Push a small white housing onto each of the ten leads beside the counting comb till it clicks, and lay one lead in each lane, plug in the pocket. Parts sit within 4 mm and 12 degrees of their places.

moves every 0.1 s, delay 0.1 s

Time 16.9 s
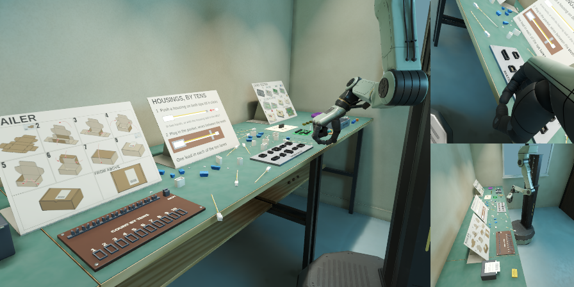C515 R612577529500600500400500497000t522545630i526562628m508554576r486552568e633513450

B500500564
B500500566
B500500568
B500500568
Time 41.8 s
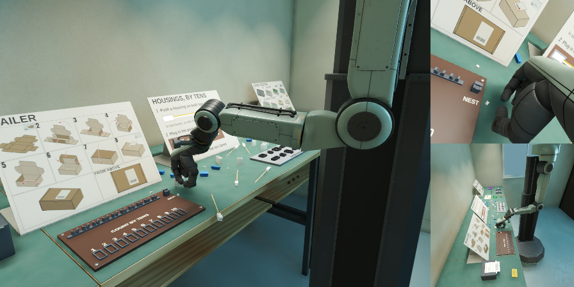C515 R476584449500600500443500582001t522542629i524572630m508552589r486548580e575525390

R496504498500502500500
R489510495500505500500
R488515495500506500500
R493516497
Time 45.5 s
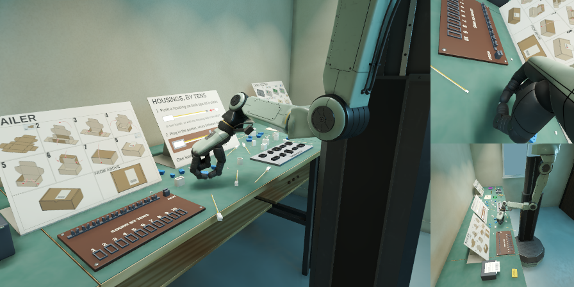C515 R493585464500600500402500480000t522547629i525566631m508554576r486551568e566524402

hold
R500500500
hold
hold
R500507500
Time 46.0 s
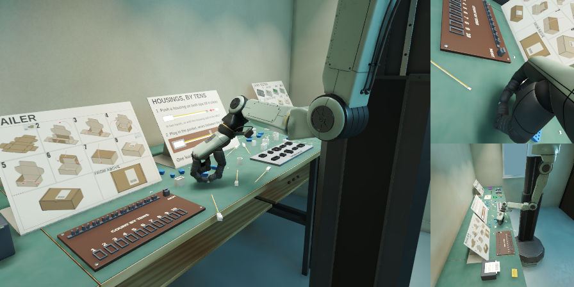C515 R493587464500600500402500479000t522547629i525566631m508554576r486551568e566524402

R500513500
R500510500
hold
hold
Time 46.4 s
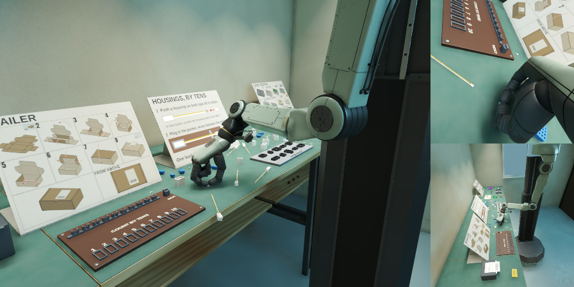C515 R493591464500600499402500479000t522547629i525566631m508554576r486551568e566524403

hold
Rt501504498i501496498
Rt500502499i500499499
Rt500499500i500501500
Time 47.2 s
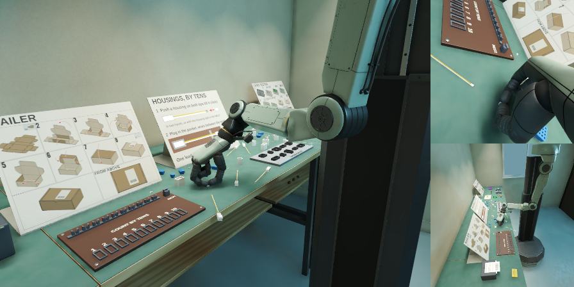C515 R493591464500600500402500479000t522545629i525567631m508554576r486551568e566524403

Rm500500507r500497508
Rm499500507r500499507
Rm500500503r500500505
R500499500m500500503
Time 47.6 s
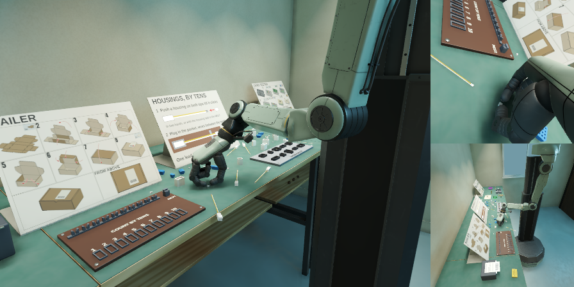C515 R493591464500600500402500479001t522542629i524571631m508553584r486548577e566524403

R500497500m500500503
R500493500
R501485500500502500500m500500502
R501479500500507500500
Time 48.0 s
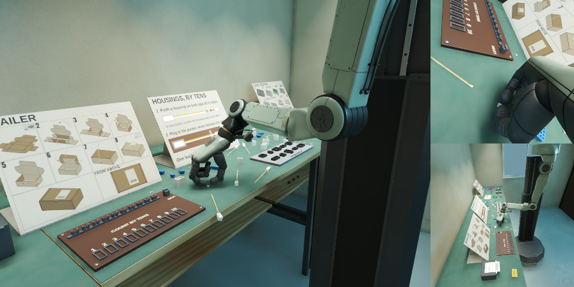C515 R493590464500600500402500479001t522541629i524571631m508552588r486548579e566524402

R503484500498516500500
R504493500497525500500
R505498501496529500500
R505499501496530501500
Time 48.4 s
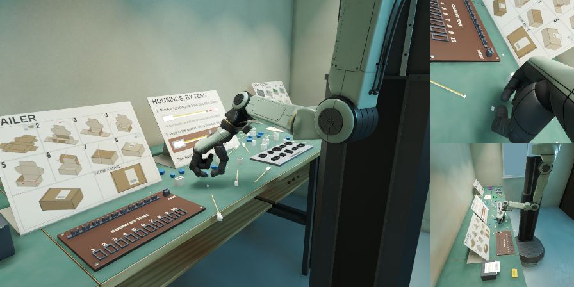C515 R494583464500600497400500503001t522541629i524571631m508552589r486548579e570525397

R505500500497530501500
R506500500497529501500
R506500500497529502500
R505500500497528503500
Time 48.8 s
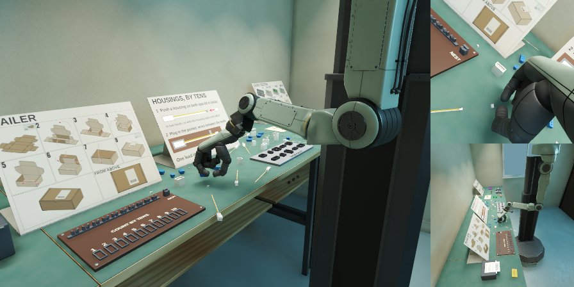C515 R497583464496600492412500547001t522541629i524571631m508552589r486548579e575525387

R505500500498526502500
R505501500499525502500
R505501500499525503500
R504500500498524503500
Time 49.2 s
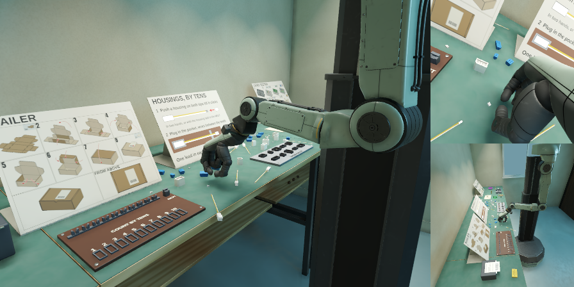C515 R498583464488599491438500579001t522541629i524571631m508552589r486548579e581524381

R504501499499523502500
R504503499499522502500
R504504500499519503500
R502503500500511502500
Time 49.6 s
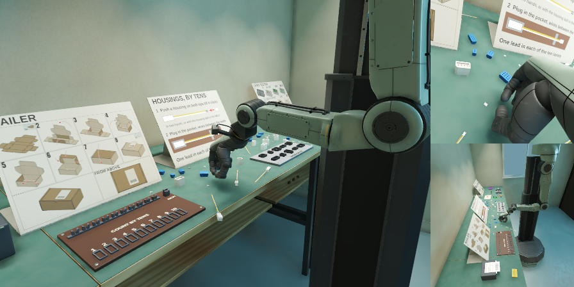C515 R500583464481598494470500595001t522541629i524571631m508552589r486548579e585524379

hold
hold
hold
R496503499498504506500
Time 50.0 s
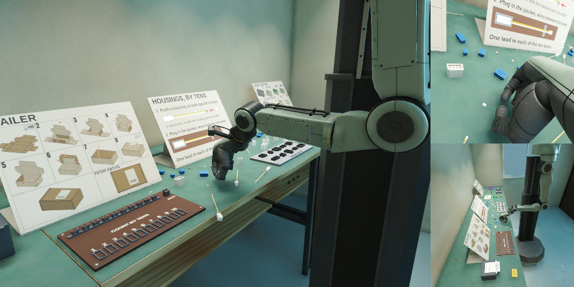C515 R501584464479598496480499598001t522541629i524571631m508552589r486548579e586524379

R492507497497509512500
R490510496498510514500
R490510497498509514500
R493513497498507511500
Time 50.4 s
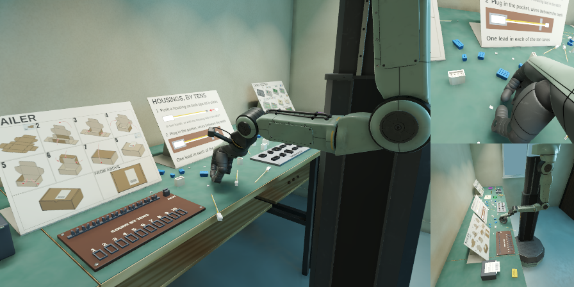C515 R497587463465594497490500599001t522541629i524571631m508552589r486548579e587523378

R495514498499505508500
R497509499
hold
hold
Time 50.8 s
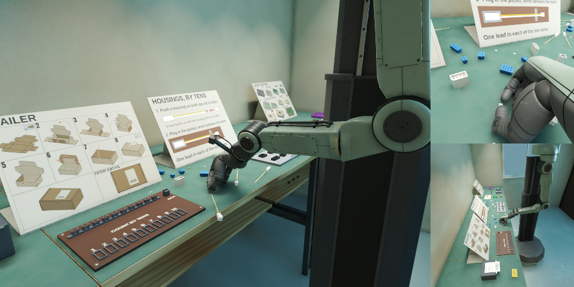C515 R494591463454589498498500600001t522541629i524571631m508552589r486548579e588523378

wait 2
Rt500503500i501496500
Rt500505500i501495500
Ri501495500
Rt500504500i500495500
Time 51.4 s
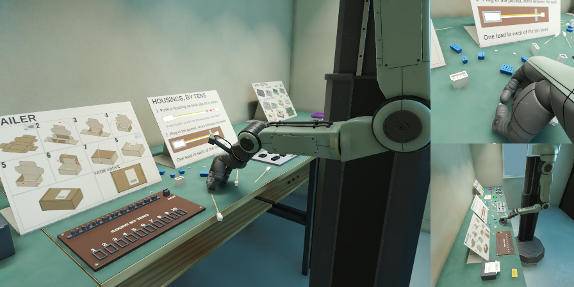C515 R494591463453588499498500600000t522544629i525568631m508552589r486548579e588523378

Rt500503500i500496500
Rt500504500i500497500
Rt500501498i500498498
Rt500503497i501496497m500500497r500501498
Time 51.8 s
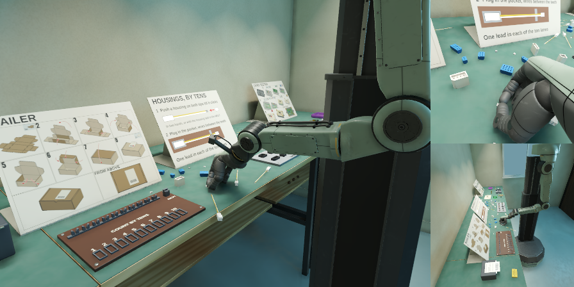C515 R494591463453588499498500600000t522547630i525565632m508552589r486548579e588523378

R500496500500500497500t501505496i502494495m500500496r500500496
R499489500501500492500i501494497
R497487501501500485500m500500496r500500497
R496491500501500478500m500500496r500500497
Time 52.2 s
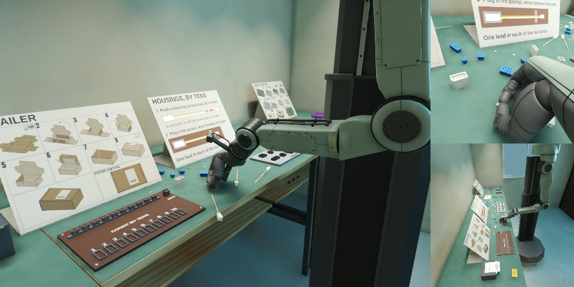C515 R494589463459591499498500600000t522546628i525565631m508553586r486548576e588523379

R495495500501500474500m500500496r500500497
R495497500501500472500m500500496r500501497
R495498500501500472500i501494496m500500496r500501497
R496498500501500472500
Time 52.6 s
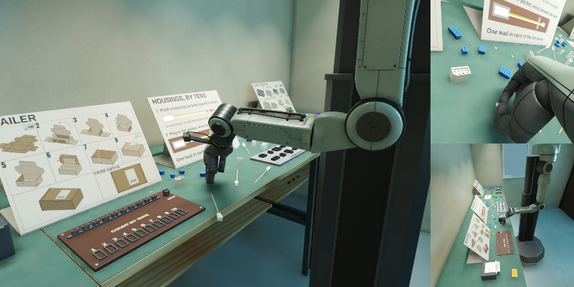C515 R494587463494600500498500600000t522547628i525565631m508553580r486549572e577525389

R496499500501500472500m500501497r500501497
R495500500501500472500
R495500500501500472500
R496500499501499474500r500502499
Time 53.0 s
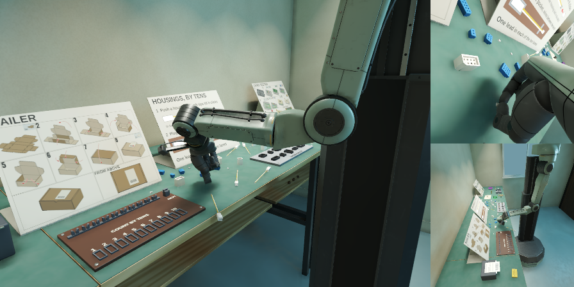C515 R494587463535594501499500600000t522547628i525565631m508554576r486550569e557524398

R497501499501499476500
R498501500501500479500
R497501500501500482500
R498500500500500488500
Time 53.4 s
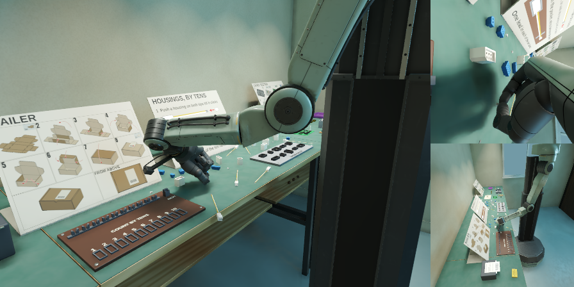C515 R494586463566575502498499600000t522547628i525565631m508554576r486552568e538518403

R500499500500500495500
hold
hold
R500507500
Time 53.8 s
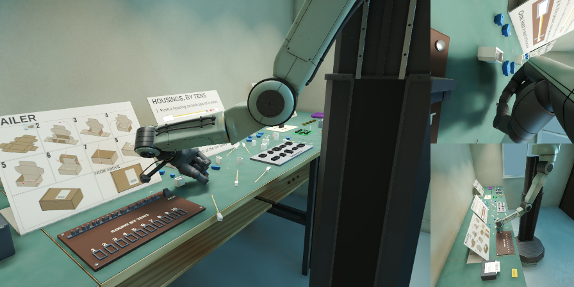C515 R494586463575567502498500600000t522547628i525565631m508554576r486552568e532515405

R499513500
R499510500
hold
hold
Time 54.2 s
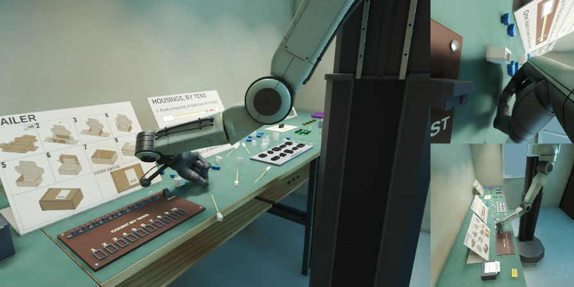C515 R494589463575567502498500600000t522547628i525565631m508554576r486552568e530514405

R500500500t501504499
hold
hold
hold
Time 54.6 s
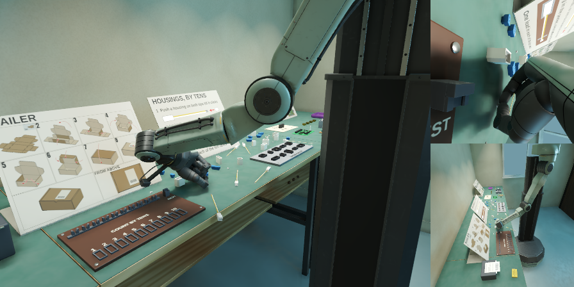C515 R494589463574567502498500600000t522547628i525565631m508554576r486552568e530514406

hold
R500500500
hold
hold
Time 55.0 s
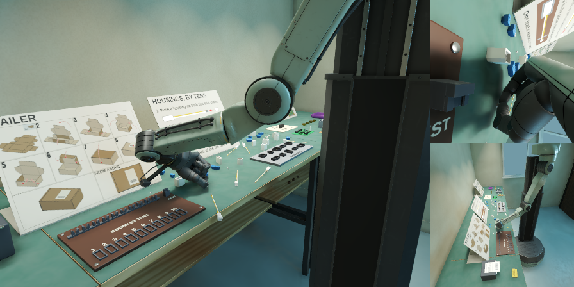C515 R494589463574567502498500600000t522547628i525565631m508554576r486552568e530514405

hold
Rt501502499i501497498
Rt500500499i500501500
Rt500499500
